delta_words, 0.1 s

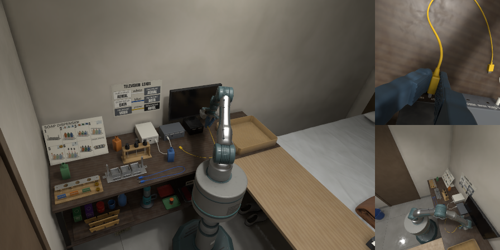R 296 1288 1776, -16 98 -9, -88 -18 -43, 11. Base. Camera 1454, 6 59 81, 99 -10 0

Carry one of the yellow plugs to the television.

R left 5 down 44 away 9 tipaway 1 tipright 3 close 11
